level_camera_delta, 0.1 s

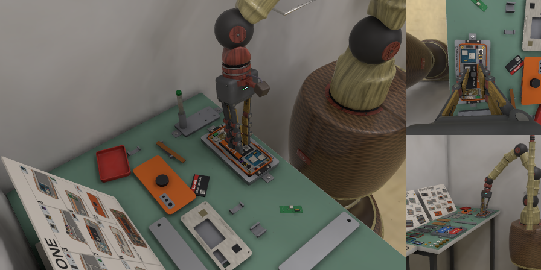R 68 668 620, 7 97 -24, -77 -10 -63, 25. Base. Camera 1567, -3 72 69, 100 4 0

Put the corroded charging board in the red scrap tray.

R499500502500493501500 B500500500
